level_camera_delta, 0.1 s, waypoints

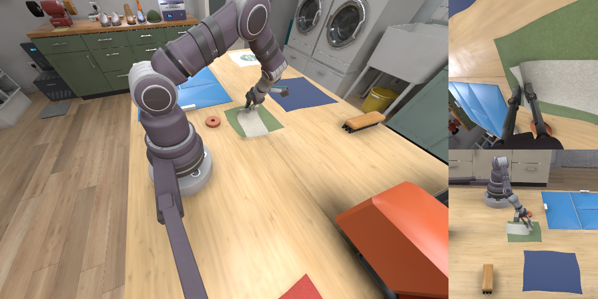R 92 345 499, -18 87 46, 31 49 -81, 9. Camera 382, 0 77 64, 100 0 0

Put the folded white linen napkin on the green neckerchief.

R493495516500500500542
